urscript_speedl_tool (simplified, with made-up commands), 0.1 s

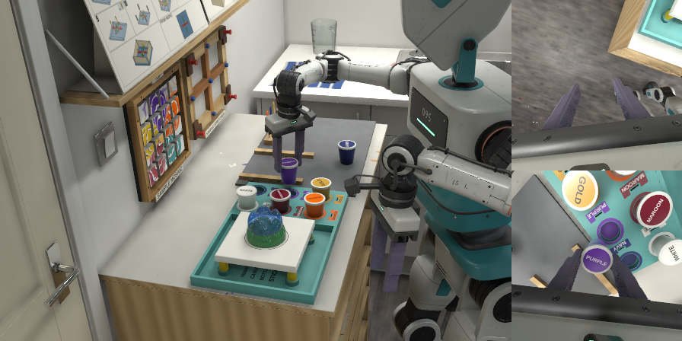R 46 851 1578, -4 99 10, -87 1 -48, 57. L 206 777 971, -9 100 -2, -17 0 98, 64. Base. Camera 953, -3 48 88, 100 6 0

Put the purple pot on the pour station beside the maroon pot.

right: speedl(in_tool([0.085, 0.052, 0.029, 0.04, -0.02, 0.09]), a=5)
right: rq_move(152)
left: speedl(in_tool([0.000, 0.000, 0.000, 0.00, 0.00, 0.00]), a=5)
left: rq_move(127)
set_base([0.000, 0.000, 0.00])
